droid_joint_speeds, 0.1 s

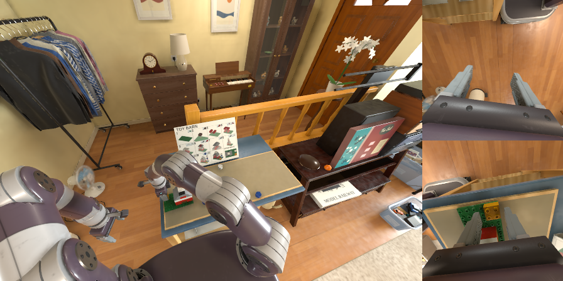R joints -38 52 23 64 0 40 128, 446 117 58, 1 0 -100, 100 2 1, 46. L joints 28 15 42 109 0 16 47, 322 328 100, -1 0 -100, -96 27 1, 76. Torso joints 741. Base. Camera 22 -22 821, 69 -21 -69, -29 -96 0

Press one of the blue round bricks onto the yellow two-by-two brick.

[0.01, -0.58, -0.10, 0.29, 0.00, 0.38, 0.08, 0.51, 0.00, 0.00, 0.00, 0.00, 0.00, 0.00, 0.00, 0.19, 0.000, 0.000, 0.000, 0.00]
